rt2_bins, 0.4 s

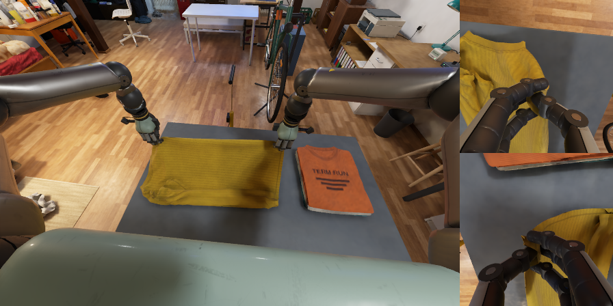R 580 -180 175, 3 0 -100, -100 0 -3, 0, tips 0 -7 144, 23 -3 143, 0 10 147, -23 -6 144. L 568 389 174, 3 0 -100, 100 -1 3, 0, tips 0 2 144, 23 6 142, 0 -15 149, -23 0 145. Base. Head 5 55. Camera 128 8 736, 57 5 -82, 9 -100 0

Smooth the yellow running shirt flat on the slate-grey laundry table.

0 115 126 171 128 122 128 255 128 128 128 128 128 128 128 128 128 128 128 128 118 127 168 128 122 128 255 128 128 128 128 128 128 128 128 128 128 128 128 128 128 128 128 128
